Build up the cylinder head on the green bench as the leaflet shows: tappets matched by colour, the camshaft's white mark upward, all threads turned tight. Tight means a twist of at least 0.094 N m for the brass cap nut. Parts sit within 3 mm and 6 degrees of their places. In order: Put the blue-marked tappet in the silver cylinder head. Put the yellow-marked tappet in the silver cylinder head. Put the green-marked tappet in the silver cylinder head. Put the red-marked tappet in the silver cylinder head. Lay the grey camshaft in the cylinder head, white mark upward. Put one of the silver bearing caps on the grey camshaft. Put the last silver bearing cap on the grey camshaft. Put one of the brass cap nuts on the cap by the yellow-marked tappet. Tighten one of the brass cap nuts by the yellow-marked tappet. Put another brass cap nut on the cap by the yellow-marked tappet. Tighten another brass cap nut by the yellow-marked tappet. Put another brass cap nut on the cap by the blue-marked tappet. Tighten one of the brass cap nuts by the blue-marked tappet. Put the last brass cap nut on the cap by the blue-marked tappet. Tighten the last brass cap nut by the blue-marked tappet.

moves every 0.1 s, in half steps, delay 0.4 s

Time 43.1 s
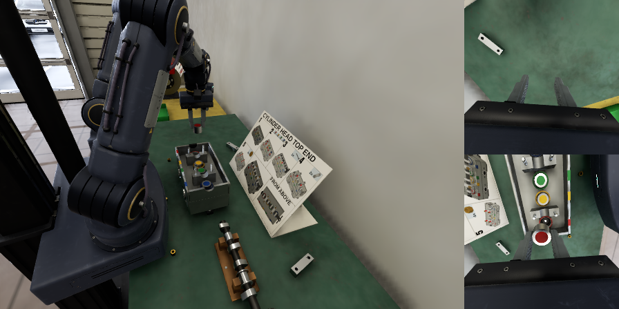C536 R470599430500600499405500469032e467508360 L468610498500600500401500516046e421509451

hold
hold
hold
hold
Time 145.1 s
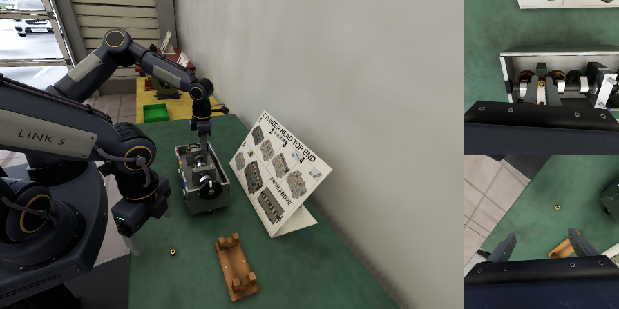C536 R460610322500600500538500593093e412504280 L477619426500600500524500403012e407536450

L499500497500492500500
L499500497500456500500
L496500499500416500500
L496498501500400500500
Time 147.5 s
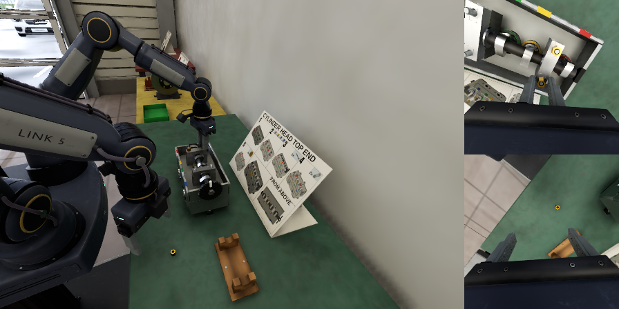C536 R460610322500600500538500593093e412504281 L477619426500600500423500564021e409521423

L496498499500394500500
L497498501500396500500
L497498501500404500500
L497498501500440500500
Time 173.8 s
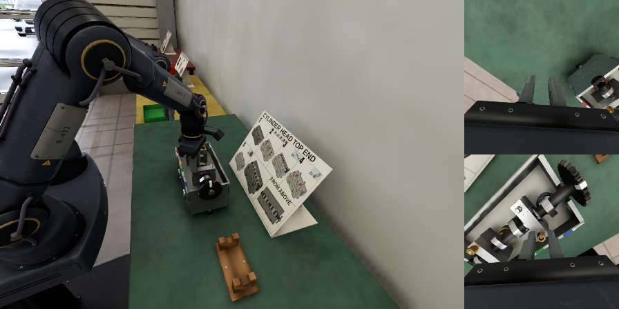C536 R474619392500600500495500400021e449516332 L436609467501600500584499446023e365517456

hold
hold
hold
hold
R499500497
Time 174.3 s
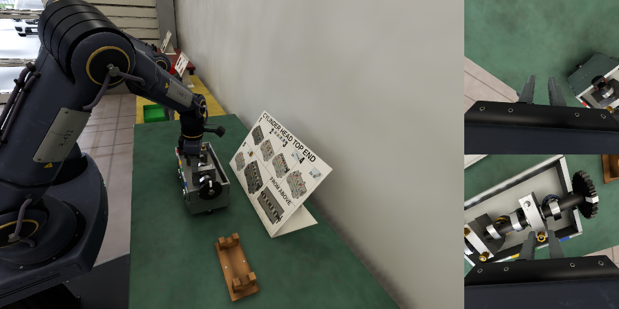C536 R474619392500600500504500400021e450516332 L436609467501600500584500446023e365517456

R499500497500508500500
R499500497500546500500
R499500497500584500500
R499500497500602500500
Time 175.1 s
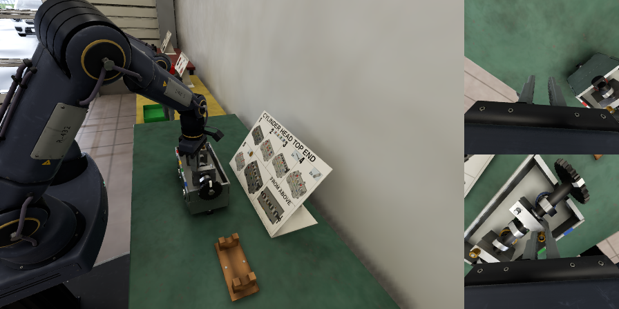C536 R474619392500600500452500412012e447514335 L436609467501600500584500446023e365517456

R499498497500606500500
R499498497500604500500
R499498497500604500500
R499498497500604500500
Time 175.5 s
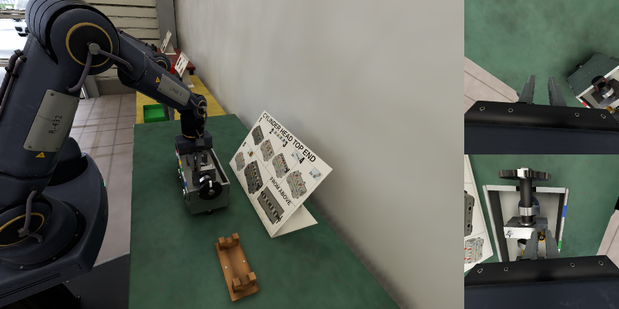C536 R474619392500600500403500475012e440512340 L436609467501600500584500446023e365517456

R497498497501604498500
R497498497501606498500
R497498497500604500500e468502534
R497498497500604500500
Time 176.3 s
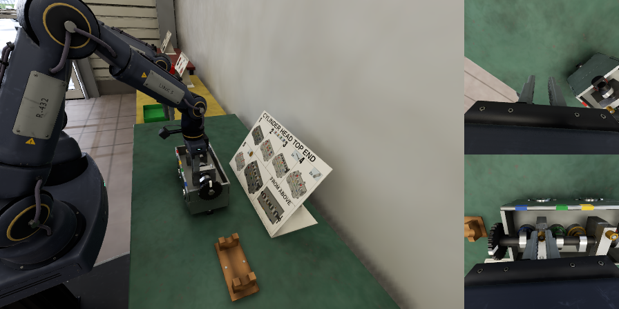C536 R474619392501600500478500598012e428511351 L436609467501600500584500446023e365517456

R496498499500606500500
R498498499502604501500e467518537
R498498499502606501500
R498498499500606500500
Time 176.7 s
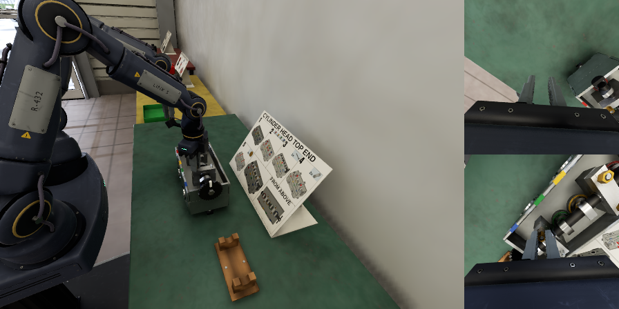C536 R474619392500600500555500583012e421513358 L436609467501600500584500446023e365517456

R498498499500608500500
R498498499501604498500
R498496499501596498500
R498496499500560500500
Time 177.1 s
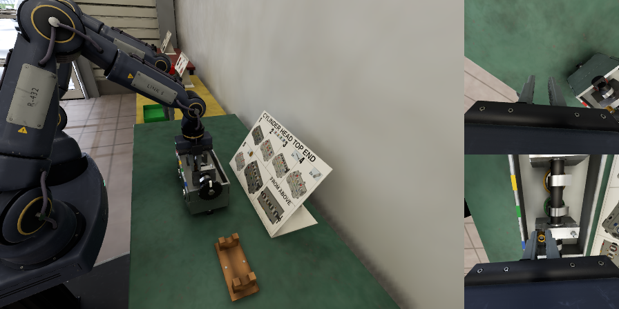C536 R474619392500600500599500517012e414517366 L436609467501600500584500446023e365517455

R498496499500518500500
hold
hold
R498496499500500500510
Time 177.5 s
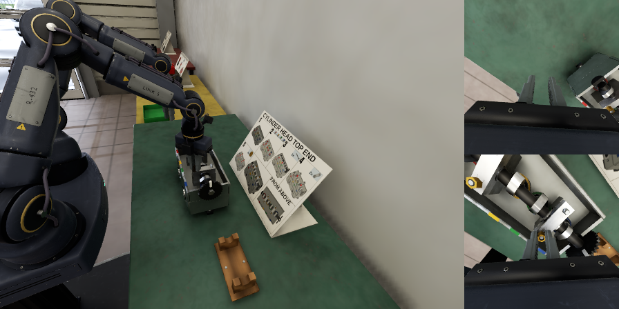C536 R474619392500600500589500454012e409521372 L436609467501600500584500446023e365517456

R498496499500500500509
hold
hold
hold
hold
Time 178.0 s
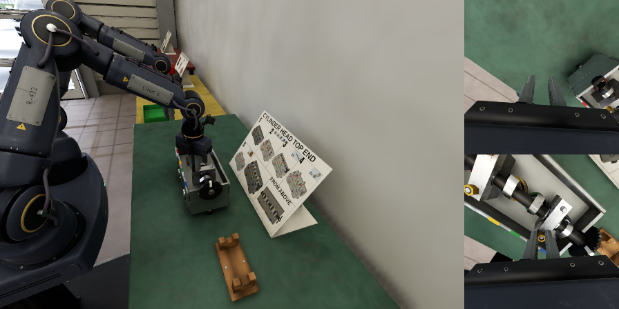C536 R474619392500600500588500452012e409521372 L436609467501600500584500446023e365517456

R501500496500474500500
R499500496500432500500
R499500496500404500500
R499500496500396500500e528480471
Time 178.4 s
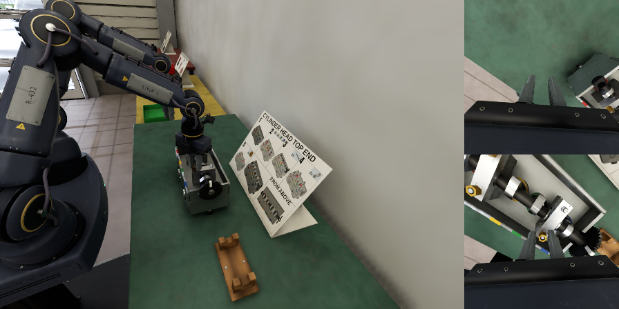C536 R474619392500600500588500452021e409521372 L435609467501600500584499446023e365517456

R499498497500394500500
R499498497500396500500
R499498497500394500500
R499498497500396500500
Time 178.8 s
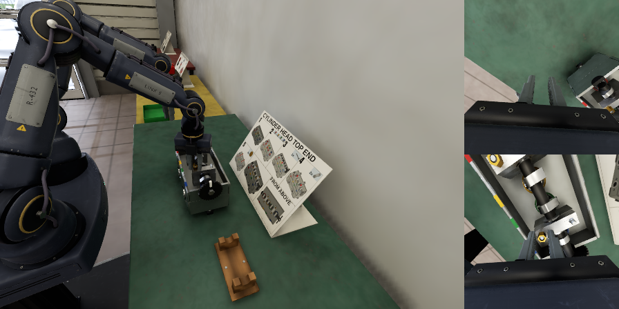C536 R474619392500600500599500515021e414517366 L436609467501600500584499446023e365517456

R499498497500396500500
R499500497500396500500
R499500497500396500500
R499498497500396500500e529496476
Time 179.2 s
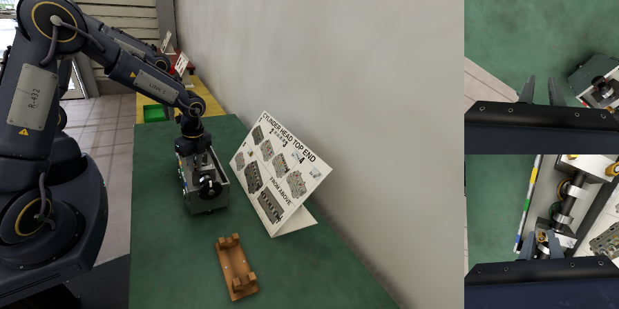C536 R474619392500600500558500582021e421513358 L436609467501600500584499446023e365517456

R499498497500394500500
R499498497500394500500
R499498496500396500500
R499498497500396500500
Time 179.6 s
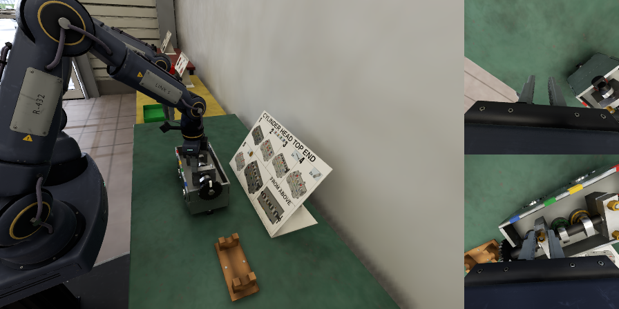C536 R474619392501600500482500598021e427511352 L436609467501600500584499446023e365517456

R499500497498396499500
R501500498498396499500
R501498498500396500500
R499498497500394500500
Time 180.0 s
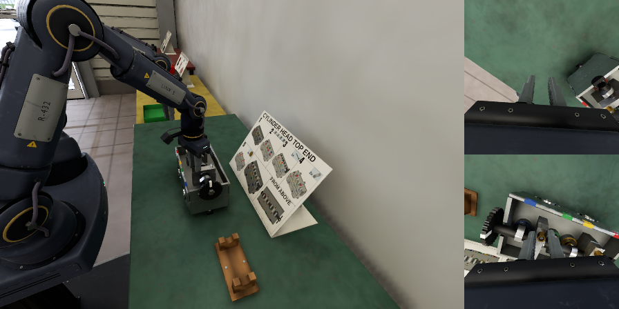C536 R474619392500600500416500554021e434511345 L436609467501600500584499446023e365517456

R497498497500394500500e523508482
R499500497500394500500
R499500497500396500500
R499498497500394500500
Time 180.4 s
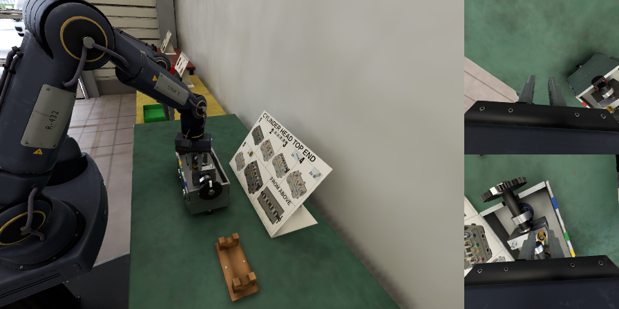C536 R474619392501600500403501478021e441512339 L436609467501600500584499446023e365517456

R499498497500396500500
R499498497500396500500
R498500499500420500500
R498500499500460500500
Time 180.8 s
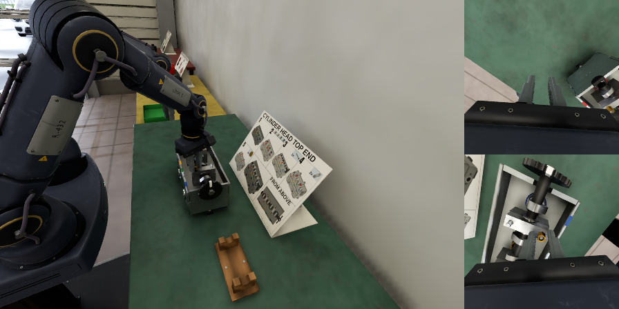C536 R474619392500600500449500414021e446514335 L436609467501600500584499446023e365517456

R499498497
hold
R499498497500502500479
hold
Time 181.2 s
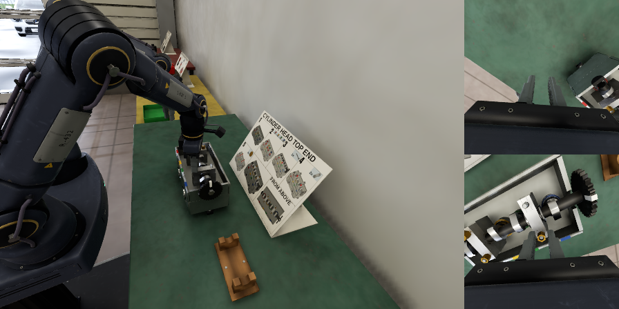C536 R474619392500600500504500400021e450516332 L436609467501600500584499446023e365517456

hold
hold
hold
hold
R499500497500524500500
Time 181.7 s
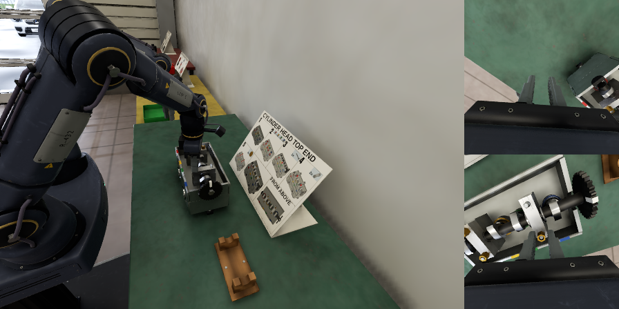C536 R474619392500600500504500400013e450516332 L436609467501600500584500446023e365517456

R499500497500566500500
R499500497500596500500
R499500497500604500500e473488525
R499500497500604500500
R499500497500606500500
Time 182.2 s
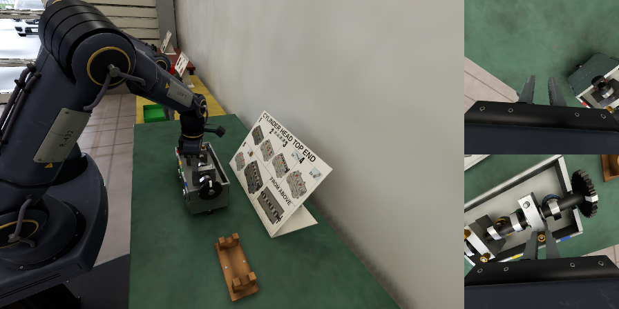C536 R474619392500600500489500401012e449515333 L436609467501600500584500446023e365517456

R499500497500606500500
R499498497500604500500
R499498497500604500500
R499498497501606498500
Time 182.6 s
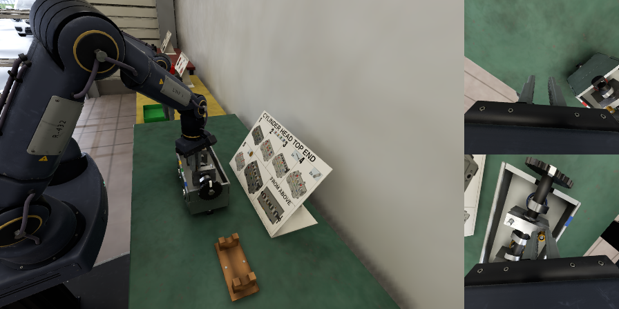C536 R474619392500600500421500438012e443513338 L436609467501600500584500446023e365517456

R499498497501604498500
R497498497500606500500e468498532
R497498497500608500500
R497498497500606500500
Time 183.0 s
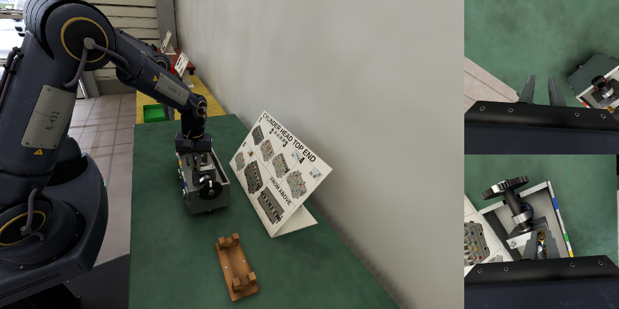C536 R474619392500600500401500514012e437511343 L436609467501600500584500446023e365517456

R497498497502606501500
R497498497502606501500
R497498497500606500500
R497498497500604500500
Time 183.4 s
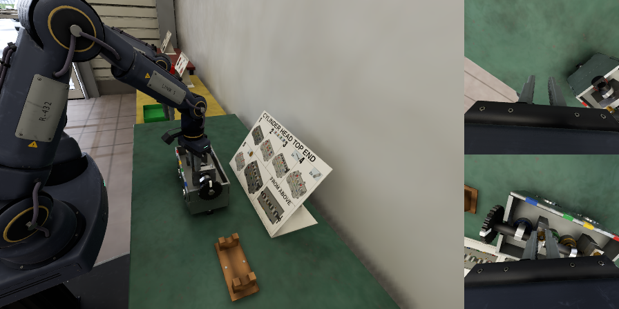C536 R474619392501600500441501581012e430511349 L436609467501600500584500446023e365517456

R496498499502606501500e467512537
R496498499502608501500
R496498499500604500500
R498498499500604500500
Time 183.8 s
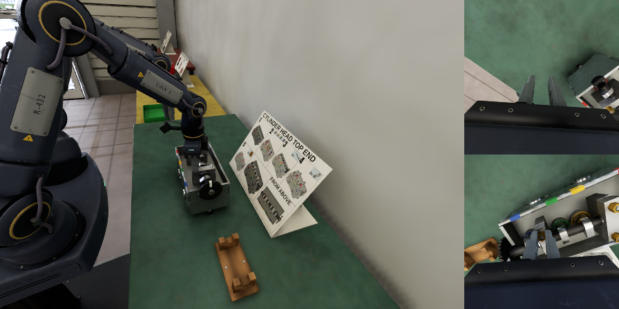C536 R474619392501600500517500598012e424512355 L436609467501600500584500446023e365516456

R498498499502606501500
R498498499503606499500
R498498499501606498500
R498498499500606500500
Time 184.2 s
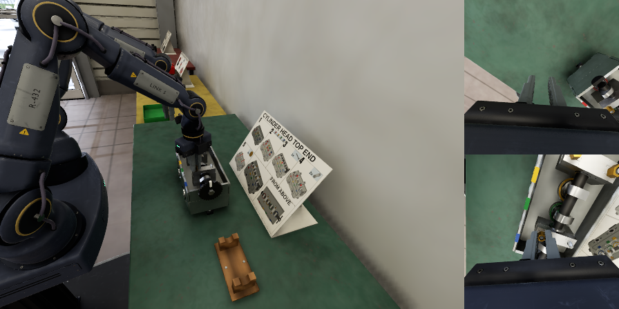C536 R474619392500600500583500555012e417515363 L436609467501600500584500446023e365517456

R498496499500582500500
R498496499501536498500
hold
hold
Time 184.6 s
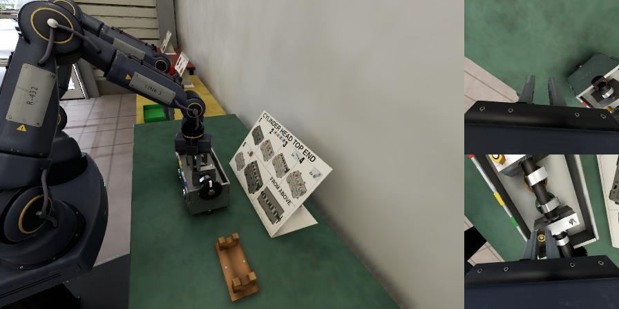C536 R474619392500600500597500477012e411520370 L436609467501600500584500446023e365517456

R498496499500498500510
R498496499500498500509
hold
hold
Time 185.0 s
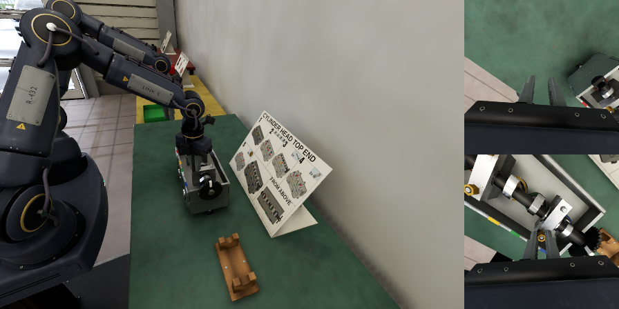C536 R474619392500600500588500452012e409521371 L436609467501600500584500446023e365517456

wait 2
R501500496500492500500e501504503
R499500496500456500500e511494491
R499500496500416500500
R499498496500398500500
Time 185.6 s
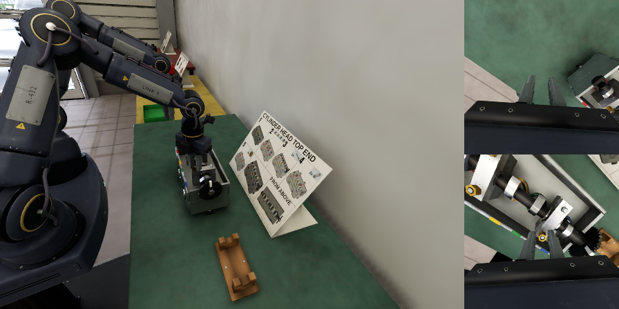C536 R474619392500600500588500452021e409521371 L435609467501600500584499446023e365517456

R499500497500394500500
R498500499500396500500
R499498497500394500500
R501498496500394500500
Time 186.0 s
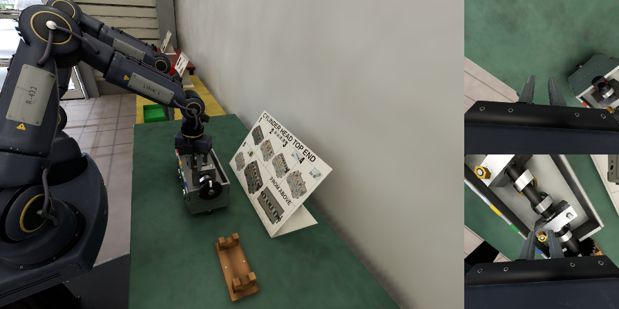C536 R474619392500600500600500494021e413517367 L435609467501600500584499446023e365517456

R499498496500396500500e528490471
R499498497500394500500
R498498499500396500500
R499498497500394500500
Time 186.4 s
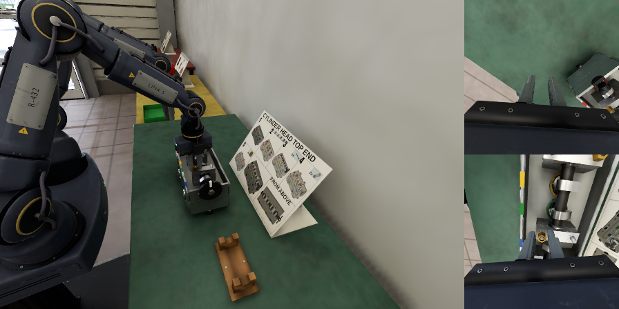C536 R474619392500600500574500567021e420513359 L436609467501600500584499446023e365517456

R499498496500396500500
R499500497500394500500
R499500497500394500500
R499498497500396500500
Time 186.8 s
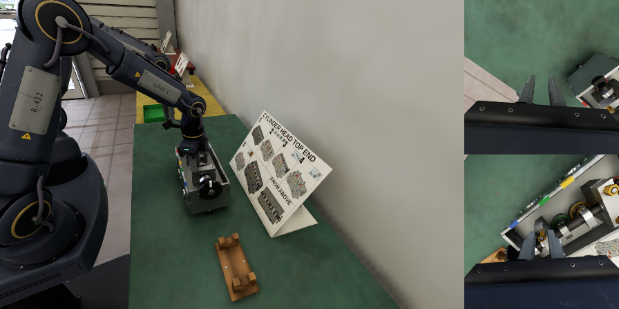C536 R474619392500600500502500600021e427511352 L436609467501600500584499446023e365517456

R499498497500396500500
R499498497500394500500e525504481
R501498498500394500500
R498500499500398500500
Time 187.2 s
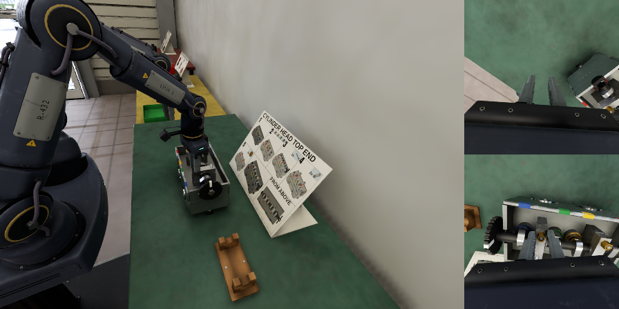C536 R474619392500600500429500570021e434511345 L436609467501600500584499446023e365517456

R499500497500394500500
R499498497500392500500
R499498497500396500500
R499498497501396498500
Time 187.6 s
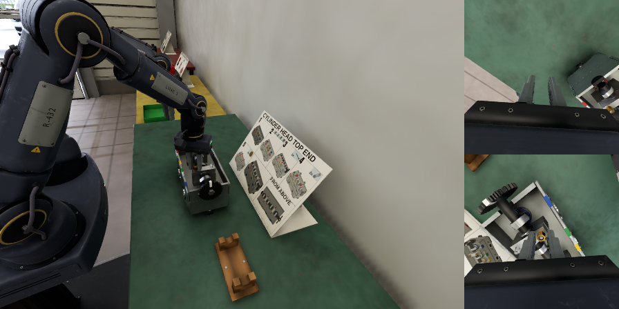C536 R474619392500600500400500498021e440512341 L436609467501600500584499446023e365517456

R499500497501394498500
R499500497500396500500
R499500497500400500500
R499498497500440500500
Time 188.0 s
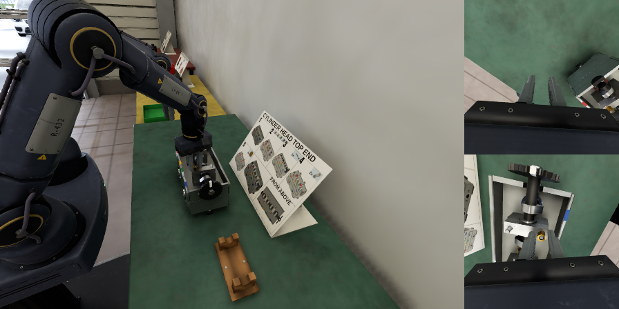C536 R474619392500600500433500426021e446514335 L436609467501600500584499446023e365517456

hold
R498498499500498500500
R498498499500500500479
hold
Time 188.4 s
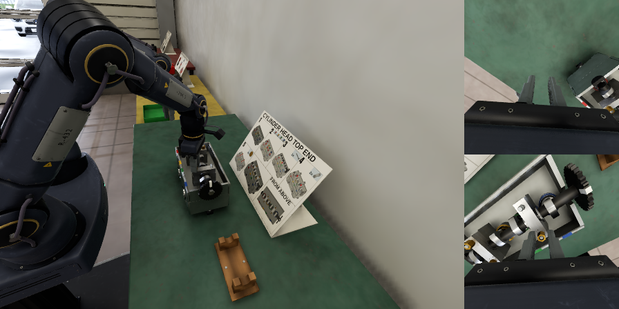C536 R474619392500600500500500400021e450516331 L436609467501600500584499446023e365517456

hold
hold
hold
hold
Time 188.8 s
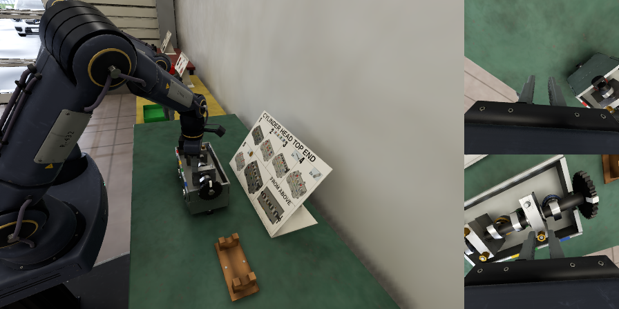C536 R474619392500600500504500400021e450516331 L436609467501600500584500446023e365517456

R499500497500508500500
R499500497500546500500e485494514
R499500497500584500500
R499500497500602500500
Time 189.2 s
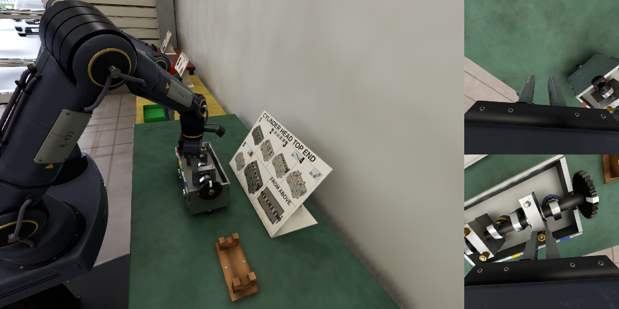C536 R474619392500600500504500400012e450516331 L436609467501600500584500446023e365517456

R499500497500608500500
R499500497500606500500
R499500497500606500500
R499500497500604500500
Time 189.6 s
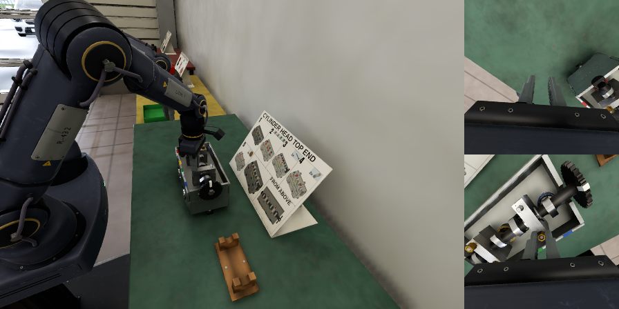C536 R474619392500600500462500408012e446514335 L436609467501600500584500446023e365517456

R499498497500604500500
R499498497500604500500
R499498497500608500500e468494532
R497498497500604500500
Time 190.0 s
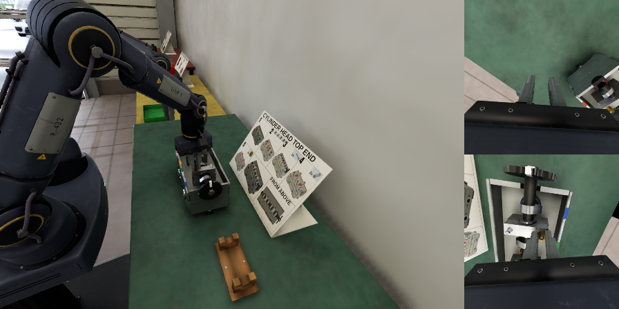C536 R474619392500600500406500465012e441512339 L436609467501600500584500446023e365517456

R497498497500604500500
R497498497500604500500
R497498497500604500500
R497498497500606500500
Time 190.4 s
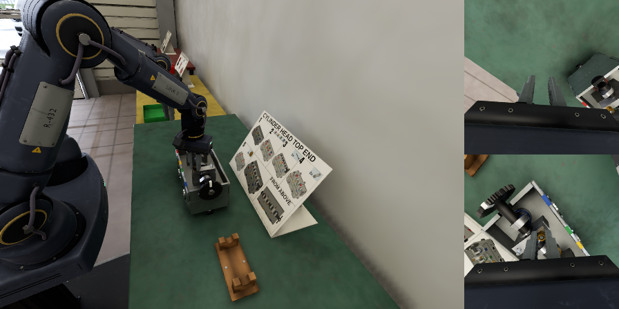C536 R474619392500600500410500543012e435511345 L436609467501600500584500446023e365517456

R497498497500604500500
R497498497500604500500
R496498499500604500500e465510537
R496498499500606500500
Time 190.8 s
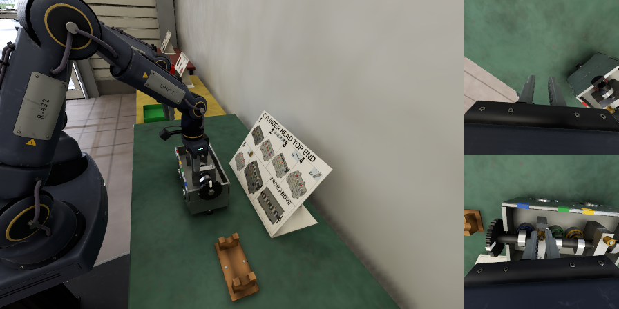C536 R474619392500600500468500595012e428511351 L436609467501600500584500446023e365517456

R496498499500606500500
R496498499502604501500
R496498499502604501500
R498498499500606500500
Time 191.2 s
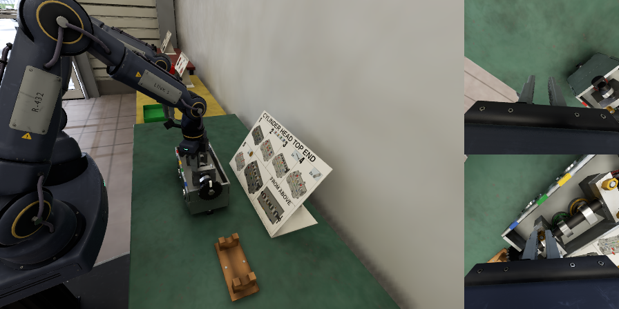C536 R474619392500600500546500589012e421513358 L436609467501600500584500446023e365517456

R498498499500604500500
R498498499500604500500e468526538
R498498499501600498500
R498496499501560498500
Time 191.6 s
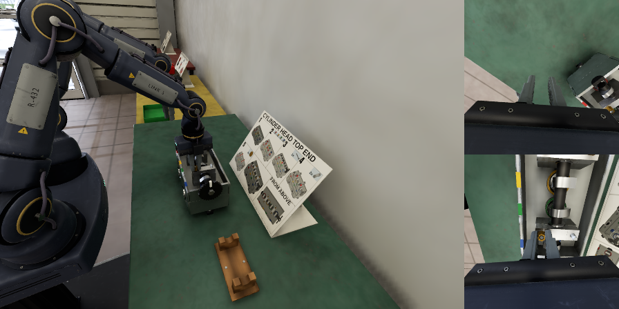C536 R474619392500600500596500527012e415516365 L436609467501600500584500446023e365517456

hold
hold
hold
R498496499500498500510
